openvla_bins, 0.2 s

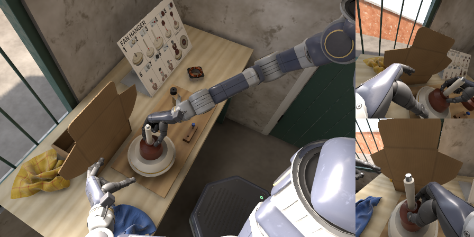R -98 76 838, -35 85 39, -86 -45 24, 18, tips 15 23 124, 15 67 126, 7 45 64, -10 42 57, -21 41 52. L -188 161 716, 38 -32 87, 88 42 -23, 96, tips 15 12 123, 23 -106 124, 6 -106 125, -10 -40 66, -22 -39 60. Base. Camera 910, 3 -54 -84

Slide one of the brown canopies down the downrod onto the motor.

128 128 128 128 128 128 56 128 120 129 127 136 129 128 128 128 128 128 128 128 128 128 128 128 128 128 128 128 255 128 128 128 128 128 128 128 128 128 128 128 128 128 128 128 128 128 128
